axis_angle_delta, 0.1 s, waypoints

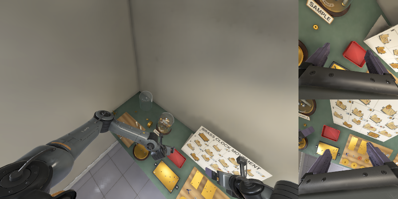R 404 -248 348, 24 9 -97, 35 -94 0, 94. L 422 17 146, 45 -15 -88, 28 -91 30, 94. Base. Camera 221 40 967, 49 32 -81, 55 -84 0

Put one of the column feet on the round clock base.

right position: 0.0 0.0 0.0
left position: 2.7 9.6 -2.2; rotation: 0.85 -0.07 -0.52 19.2
